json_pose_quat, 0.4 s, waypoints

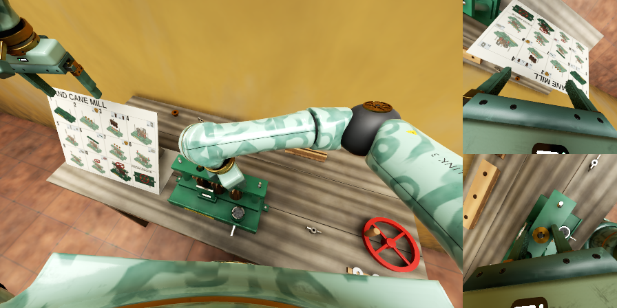R 361 2 167, 18 -32 -93, -87 -49 0, 46. L 484 426 339, 15 1 -99, -1 100 1, 110. Base. Camera 124 5 623, 57 4 -82, 6 -100 0
{"right": {"position": [0.361, 0.002, 0.167], "rotation": [0.092, 0.847, -0.499, 0.161], "gripper": 0.046}, "left": {"position": [0.484, 0.426, 0.339], "rotation": [0.074, -0.003, 0.997, 0.004], "gripper": 0.110}, "base": [0.000, 0.000, 0.000]}

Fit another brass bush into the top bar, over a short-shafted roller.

{"right": {"position": [0.361, 0.002, 0.177], "rotation": [0.077, 0.851, -0.501, 0.138], "gripper": 0.019}, "left": {"position": [0.483, 0.425, 0.339], "rotation": [0.072, -0.004, 0.997, 0.001]}}
